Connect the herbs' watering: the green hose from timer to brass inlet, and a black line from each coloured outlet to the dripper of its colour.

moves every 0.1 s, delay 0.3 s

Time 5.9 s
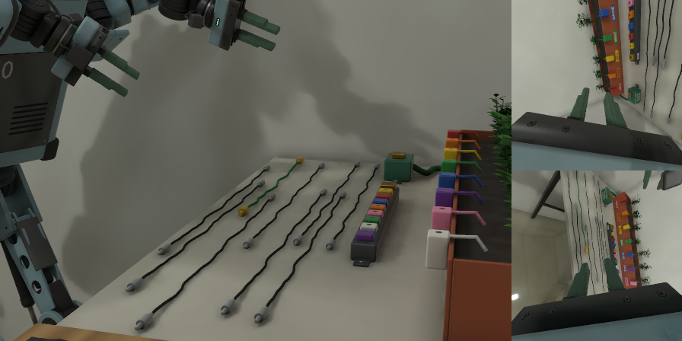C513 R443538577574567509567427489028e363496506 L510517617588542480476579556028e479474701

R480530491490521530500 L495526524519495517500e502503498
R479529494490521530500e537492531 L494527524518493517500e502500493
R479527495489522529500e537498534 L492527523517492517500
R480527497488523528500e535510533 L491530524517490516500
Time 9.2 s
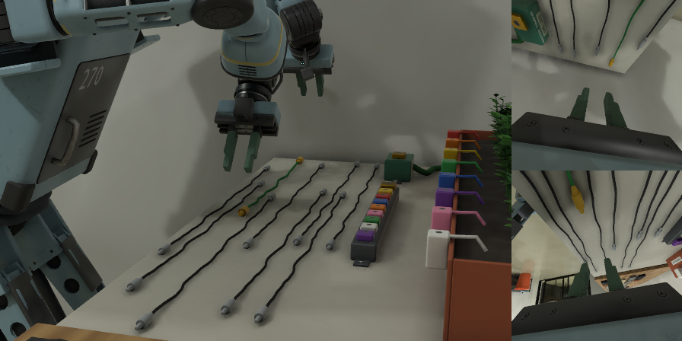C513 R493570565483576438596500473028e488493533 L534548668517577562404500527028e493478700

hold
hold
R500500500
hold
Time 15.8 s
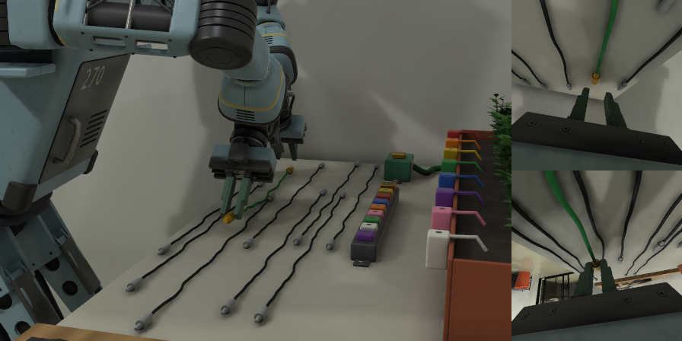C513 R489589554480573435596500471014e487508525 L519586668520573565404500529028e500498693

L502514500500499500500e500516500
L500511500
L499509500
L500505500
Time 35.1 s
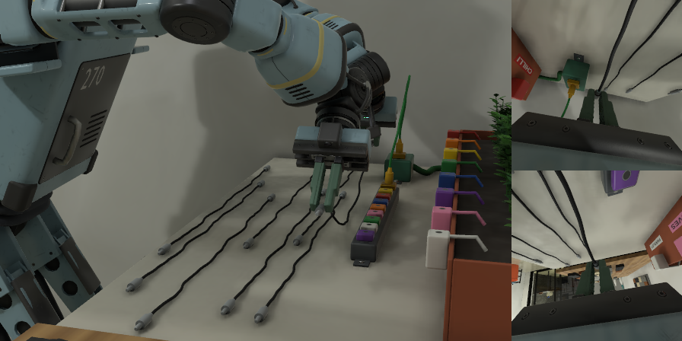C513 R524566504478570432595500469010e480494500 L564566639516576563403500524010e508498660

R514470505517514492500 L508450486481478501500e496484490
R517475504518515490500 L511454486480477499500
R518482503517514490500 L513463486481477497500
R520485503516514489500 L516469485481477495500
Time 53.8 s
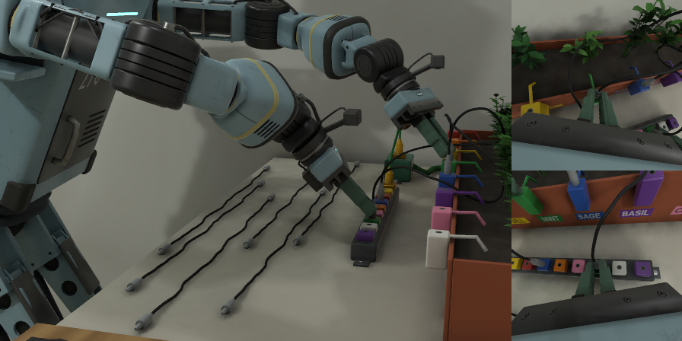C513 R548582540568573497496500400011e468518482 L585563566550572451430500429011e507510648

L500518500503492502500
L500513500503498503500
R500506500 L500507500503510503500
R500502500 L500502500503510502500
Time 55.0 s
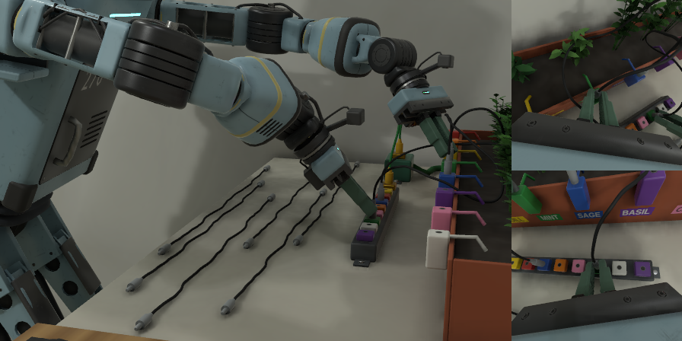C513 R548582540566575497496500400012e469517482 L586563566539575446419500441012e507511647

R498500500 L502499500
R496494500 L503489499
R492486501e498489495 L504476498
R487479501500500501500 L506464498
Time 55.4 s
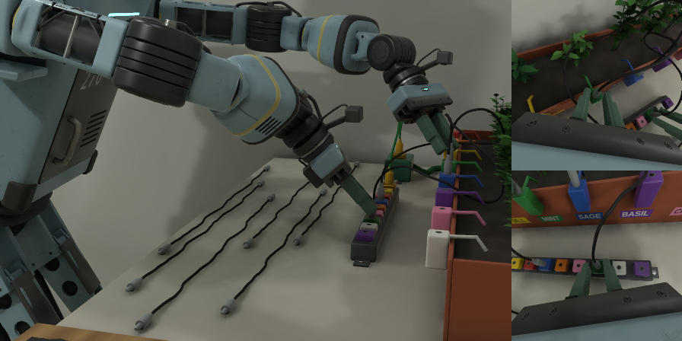C513 R548581540567574497496500400024e468517482 L586561566539574446419500441024e507511647

R484477502500497505500 L506454498
R482479504500491510500 L504446498e498471492
R483481505499488514500 L497444501501501501500e497467500
R485485505499487516500 L485448506503503503500e498467510
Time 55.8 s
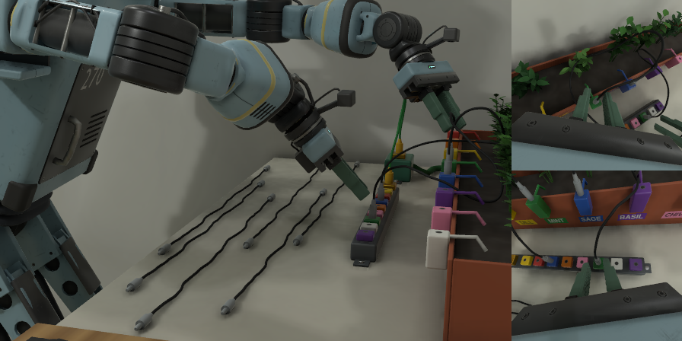C513 R543572541565576499498500400024e467511479 L588546565539575446419500441024e507504644

R487489505498487516500 L478462512509506506500
R487491504497487516500 L476479516516511510500
R488492503496487516500 L473492519521515512500
R488493503496486516500 L470498525524516512500
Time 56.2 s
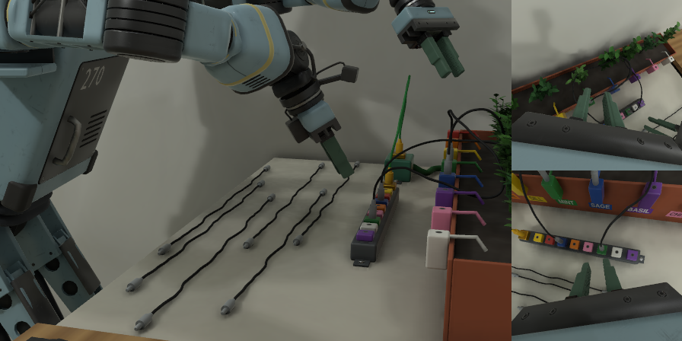C513 R536565543546589508517500401024e466502478 L583524568534579450416501445024e506490646

R488494504495486515500 L467502533525515511500
R488495504494487515500 L466504541525515510500
R489497503493487515500 L467507549526515508500
R490498502492487514500 L470510555526515507500e503489533
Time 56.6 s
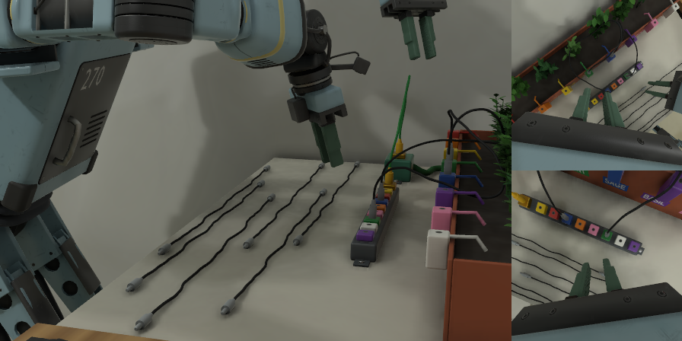C513 R531562544522597509537500407024e469498481 L570522579510596475406501466024e503484637

R491498501492487513500 L474513560525515506500
R491499501491487513500 L479515562523513504500
R491501501490487513500 L485517563521512502500
R492503501490487512500e513496525 L491518563519511501500e498497538
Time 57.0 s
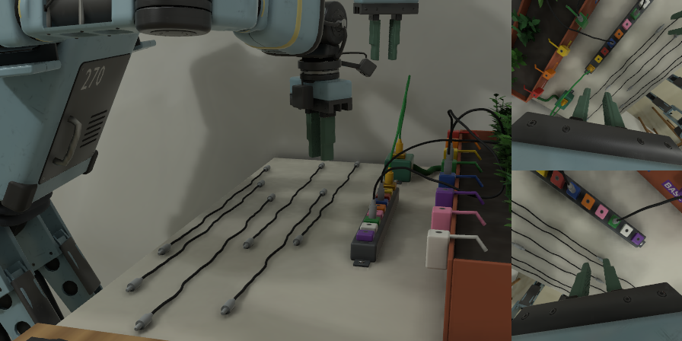C513 R526561545500600500555500416024e475496489 L557525602499599512401501488024e504479651

R493504499489487512500 L496520562518510501500e497499535
R494504498488487511500 L500521561517510500500e496502533
R494507499488487510500 L503524559516509500500e496505531
R494508499488487510500 L505525557515509499500e496507529
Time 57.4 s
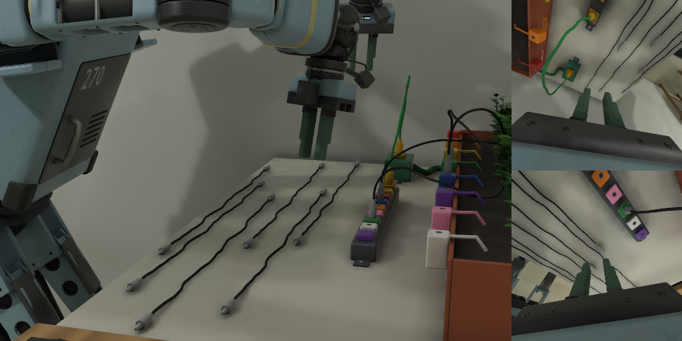C513 R523561545482597482571500429024e480495500 L553532629503592540400501505024e503478668

R496508498487486509500 L506527554514509498500e496508526
R496511497487486509500e508501529 L507533552514508498500e497513522
R497511497486487508500e507498531 L508536548513507497500e497516517
R498512497486487506500e506503529 L508540543511506497500
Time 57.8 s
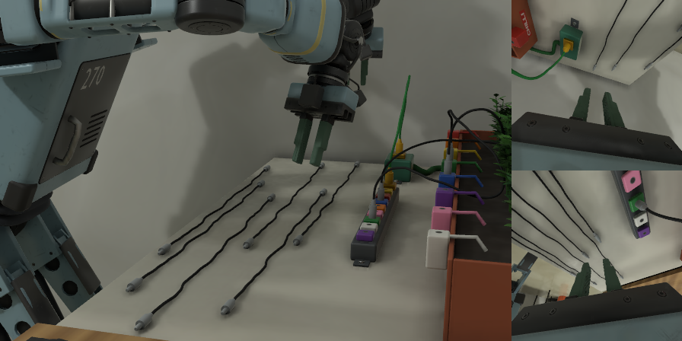C513 R520565545474588460584500445024e485497511 L555544655511580559402500519024e502481681

R497519496486487506500 L507548537508505498500
R498522496487488505500 L507548530504504498500e500532513
R498528496490491504500 L505549524502502499500e500535510
R498530497495496501500 L504547517e500535505
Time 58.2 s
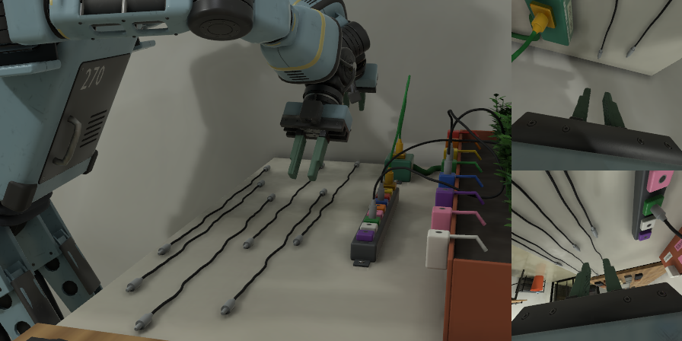C513 R519571543475574438593500463024e487498524 L559561674520569570404500528024e501490688

R499526497 L503538510e500530501
R499519497500500500500 L501527506e500521499
R499511499 L501515502
R499506500 L500507500
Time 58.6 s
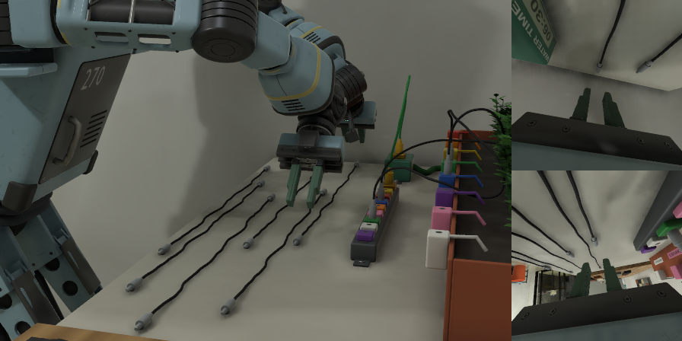C513 R518583542478567429596500471024e488507529 L561582682522567571404500530024e501505690

L500501500
hold
hold
L500500500
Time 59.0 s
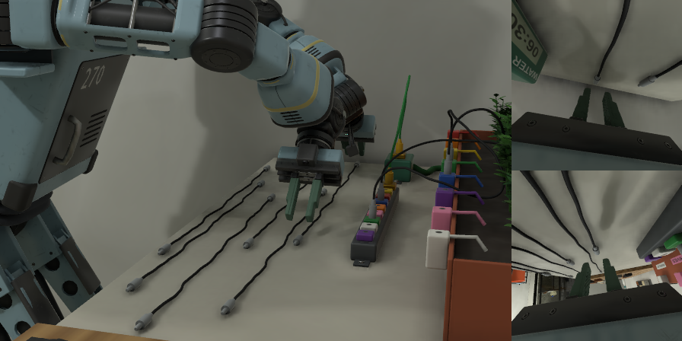C513 R518586541478567429596500471024e488509530 L561586683522567571405500530024e501508690

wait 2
R500506493500500500495 L502504503
R500513488 L504508505501500500500
R500515491 L504509505
R501513497 L504509505500499500500
R501508500 L502511503500499500500
R502505500 L500512501
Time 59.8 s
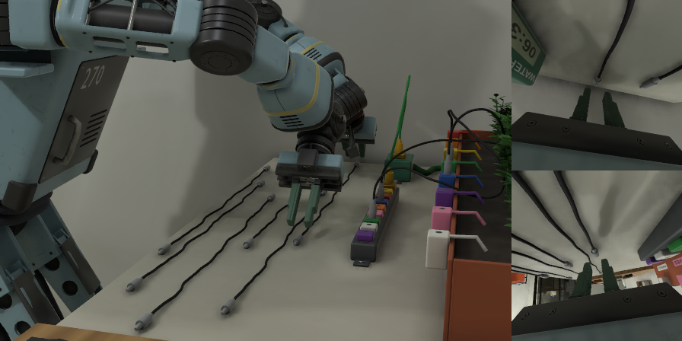C513 R518589538478567429596500471019e487512528 L562588684522567571405500530024e502510689

R502505499 L500511499
R501508499 L500509500
L500505500
R500503500
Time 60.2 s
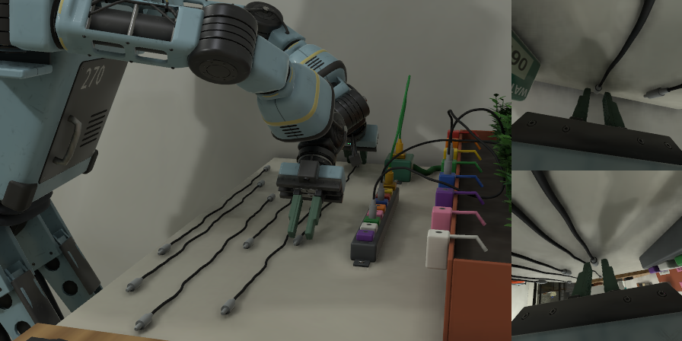C513 R519593538478567429596500471019e487514529 L563593685521567571404500529024e502513687

hold
hold
hold
R500503500501500500481 L500503501500500501476
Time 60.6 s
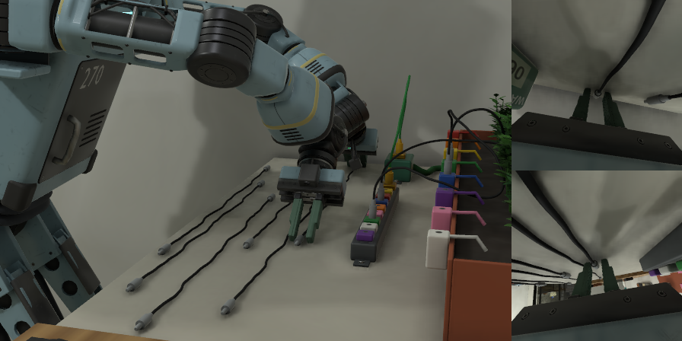C513 R519594538478567429596500471018e487515530 L563594685522566572404500529024e502514687

hold
hold
L498503501
hold
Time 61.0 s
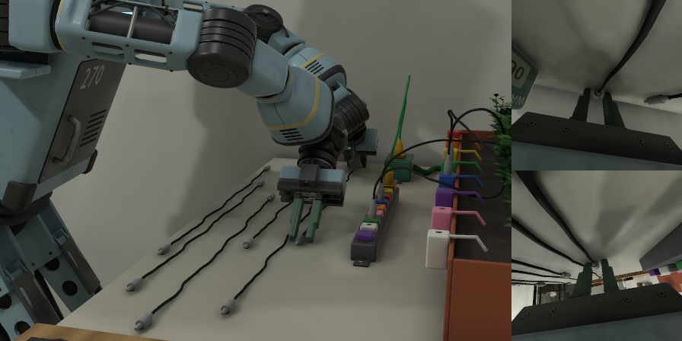C513 R519594538478567429596500470011e487515530 L563594685522566572404500529013e502514687

hold
R500497502 L498495499
R501489503 L498484496
R503477504 L499469490499500500500
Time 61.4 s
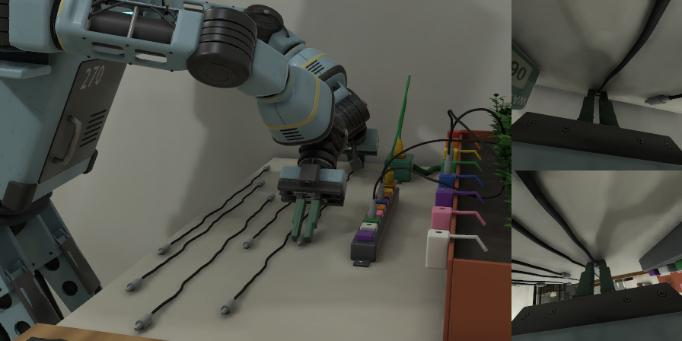C513 R519594538478567429596500470011e487515530 L563594685522566572404500529010e502514687

R504469506e502479501 L498460485e501475503
R506464507e502475503 L497453478499499500500e502472498
R507461507 L497449472498498501500e502473495
R508462507502501500500 L497451466496496502500e503476489
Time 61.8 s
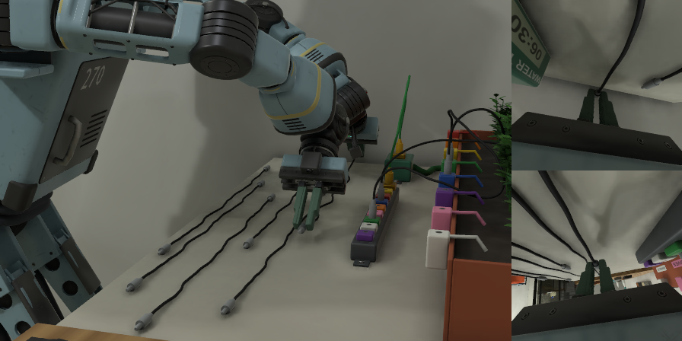C513 R520585540478567429596500471011e488509529 L562582681522567571404500529010e502506689

R510463506503502499500 L496453461494493502500e504477483
R511466504505504498500 L496457457490491502500
R512470504507505498500 L496461453487489502500
R514472503509506497500 L497465450486487502500e504482471
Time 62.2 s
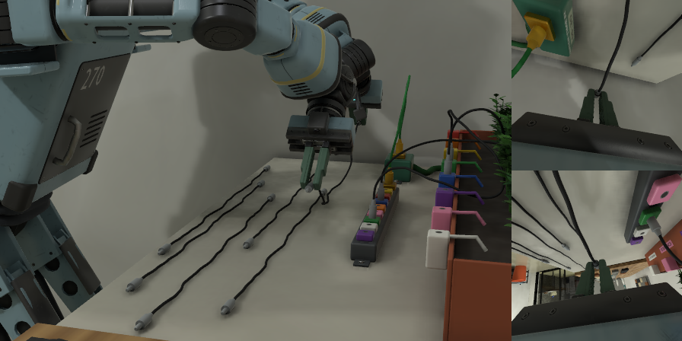C513 R524568543478569431595500469011e488498529 L561560667516572568403500523010e503495684

R515474503511506496500 L498468447485487502500e504481466
R517476502512507494500 L500471444483486500500e503487467
R519479501513508494500 L501474444481484499500e503492468
R523481501515509493500 L506475445479482498500
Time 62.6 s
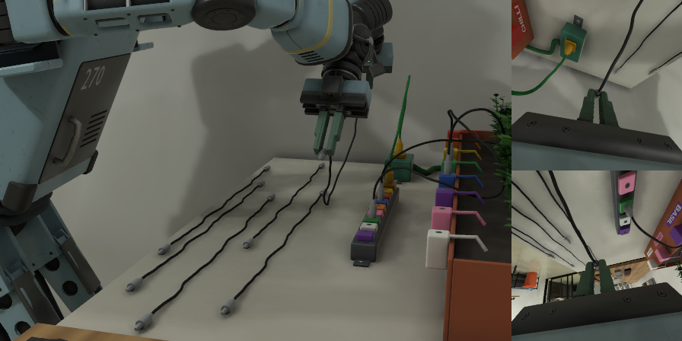C513 R530555544476579443592500461011e487492526 L559544644503585553400500505010e505487672

R525483500515510492500 L511478448478481496500
R527485499515510490500 L515483456478481494500
R528489500515510490500 L517488464478481493500
R527492502515510489500 L520492473478481491500
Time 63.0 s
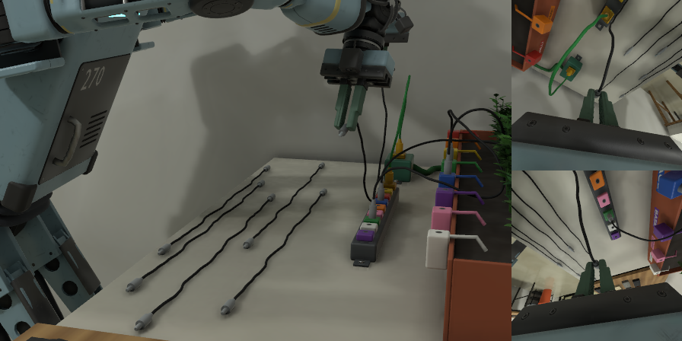C513 R539546544479591465586501449011e486489523 L561533620495597524402500478010e506485658

R527493504514510489500e498498495 L522495479478480489500
R526495505514511488500 L522497485479480487500
R526497507513511487500 L521498488481480486500
R524500509513510487500 L520500490482480485500
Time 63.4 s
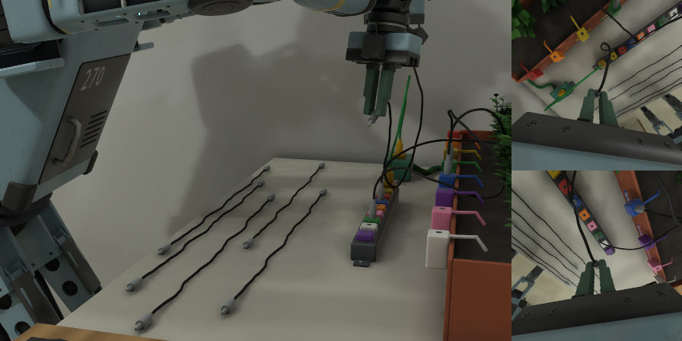C513 R551542545491599489577500436011e486489520 L569528607506599490413500450010e506486660

R523502512513510487500 L519503491483481483500
R522504516512511486500 L517505494485481482500
R520506521512511484500 L515507495486481482500
R519511531513513481500e496506482 L512513494490487487500
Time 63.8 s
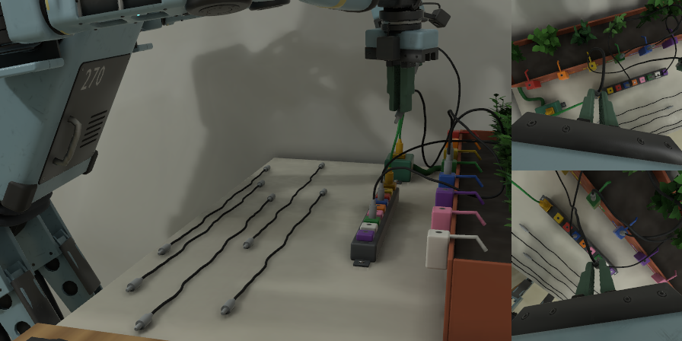C513 R562542549510599509566500424011e485490515 L578528602534589469432500426010e506490673

R518515541514514479500e497506488 L510520492495493493500
R511519544512513479500 L509526493498497497500
R505523544510512481500 L508529494
R496530543507509486500 L509531494
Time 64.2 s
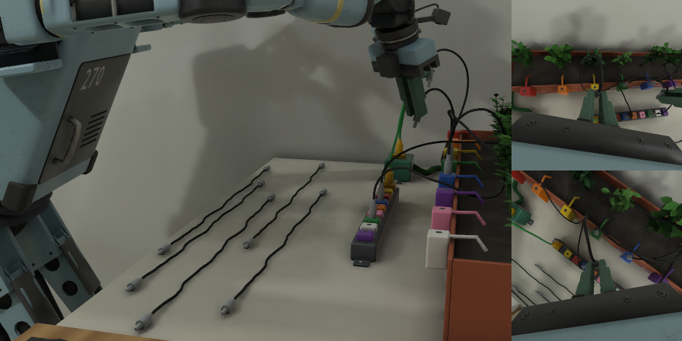C513 R571546562540589522550500413011e484493509 L584534599557575466449500414010e505495679

R488538542504505492500 L511532492
R484541533502502496500 L512529492e503513484
R482540523 L512523491e503509482
R484532513 L510515492
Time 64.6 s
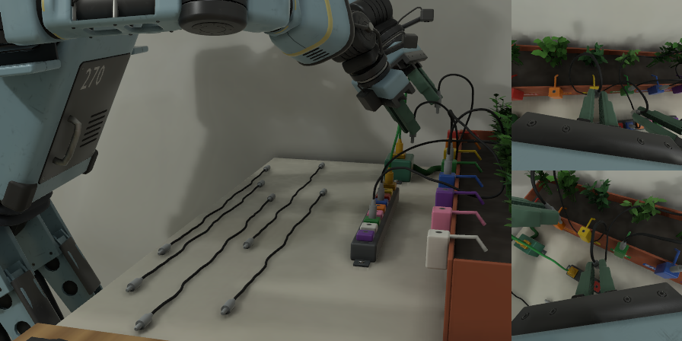C513 R570559581561575524537500407011e485498513 L588547596557575466449500414010e506502674

R487523507 L507509495
R492514502 L504505498
L502502499
R500501500
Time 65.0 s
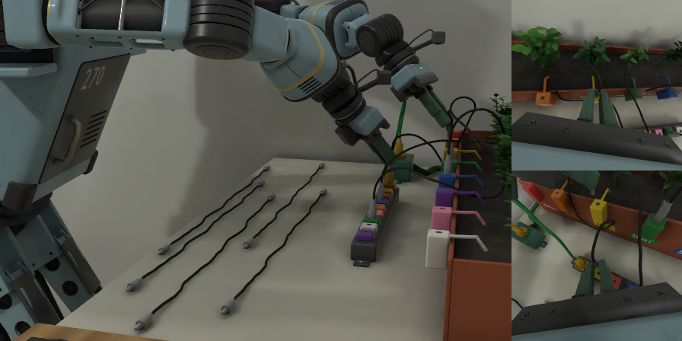C513 R563573588562574525537500407011e486506516 L593555593557575466449500414010e507506667

R500500500
hold
hold
hold
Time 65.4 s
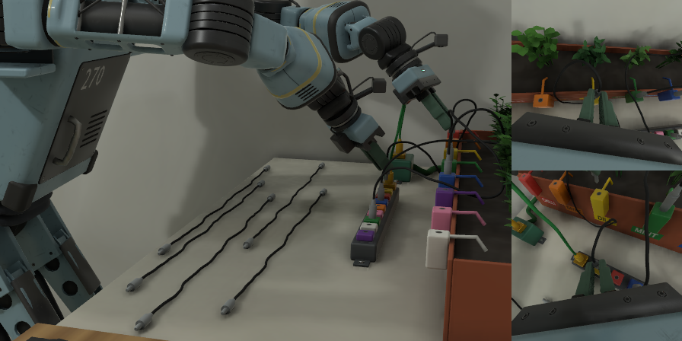C513 R562575588562575525537500407011e486507516 L593555592557575466449500414010e507506666

hold
R500501500 L500501500
R500505499501500500500e500501500 L500506500
R500510499503500500500e499505498 L500511500
R500512499 L501512499
R500511499 L501511499
